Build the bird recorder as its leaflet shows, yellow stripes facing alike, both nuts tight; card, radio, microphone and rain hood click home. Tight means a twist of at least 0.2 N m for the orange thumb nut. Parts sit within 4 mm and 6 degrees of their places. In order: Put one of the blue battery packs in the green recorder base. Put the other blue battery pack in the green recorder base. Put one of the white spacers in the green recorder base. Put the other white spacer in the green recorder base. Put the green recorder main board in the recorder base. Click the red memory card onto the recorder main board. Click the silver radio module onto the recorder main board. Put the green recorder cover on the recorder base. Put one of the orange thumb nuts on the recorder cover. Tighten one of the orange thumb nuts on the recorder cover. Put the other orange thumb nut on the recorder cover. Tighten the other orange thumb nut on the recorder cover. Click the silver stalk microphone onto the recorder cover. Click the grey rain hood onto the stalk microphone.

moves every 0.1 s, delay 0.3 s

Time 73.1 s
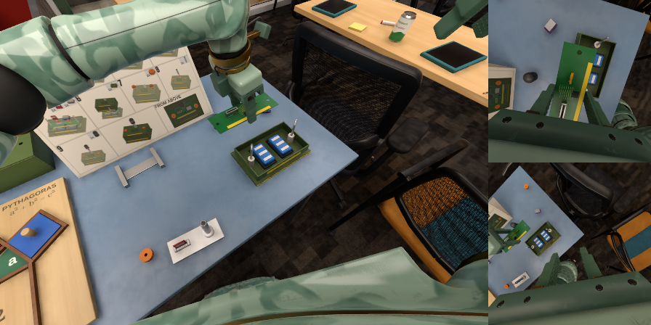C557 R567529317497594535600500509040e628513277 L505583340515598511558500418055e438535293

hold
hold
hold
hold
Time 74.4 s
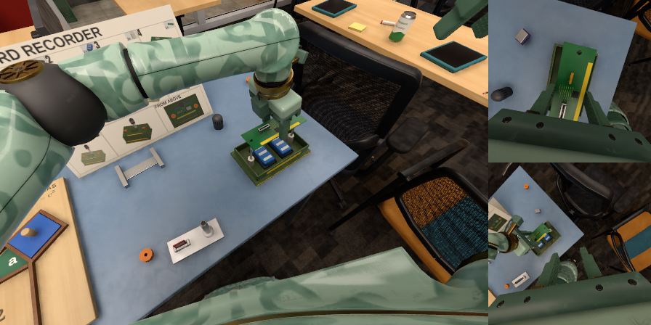C557 R567530317497594535600500509040e628513277 L519592334516598512557501418055e447540293

hold
L499500500
hold
L500501500
L500502499
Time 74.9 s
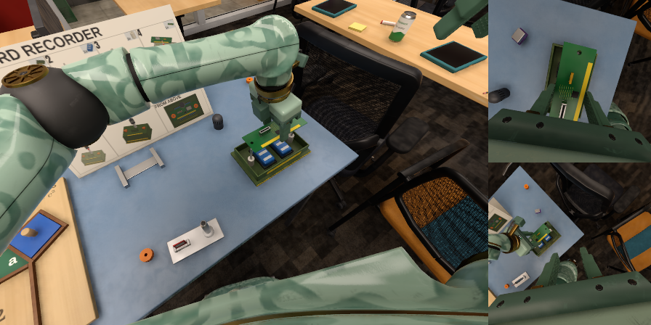C557 R567530317497594535600500509040e628513277 L519592334516598512557501418055e447540293

L500503499
L500504500
L500504500
L500503499
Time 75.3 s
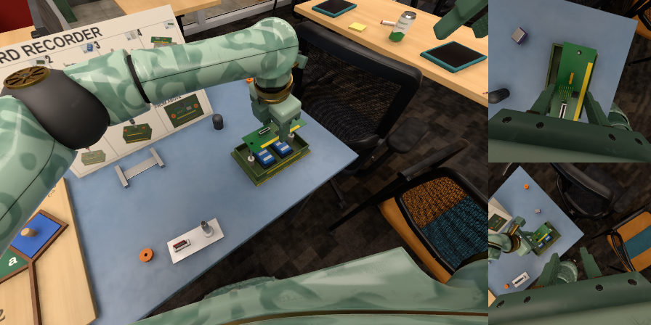C557 R567530317497594535600500509040e628513277 L519594334516598512557501418055e447541293

L500503499
hold
hold
hold
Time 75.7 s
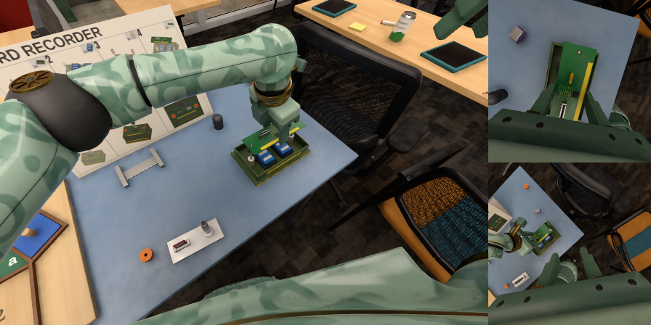C557 R567530317497594535600500509040e628513277 L519595334516598512557500418055e447542293

L500504500
L500509499
L499511499
L499511499
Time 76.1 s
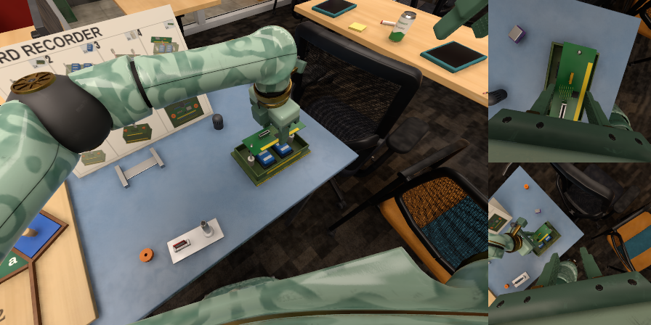C557 R567530317497594535600500509040e628513277 L519597334516598512557501418055e447542293

L499512500
L500511500499499501500
L500510499
L500509499
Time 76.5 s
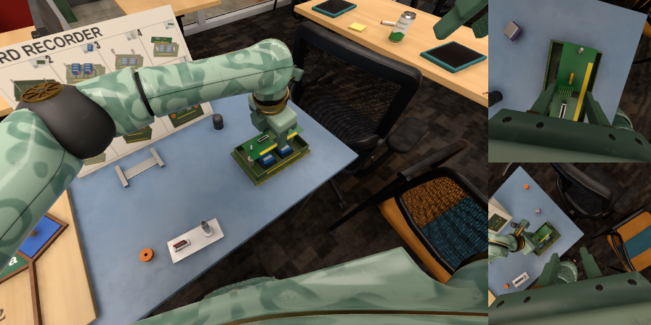C557 R567530317497594535600500509040e628513277 L519601334516598512557500418055e447546293

L500509500
L500508500
L500507499
L500506499
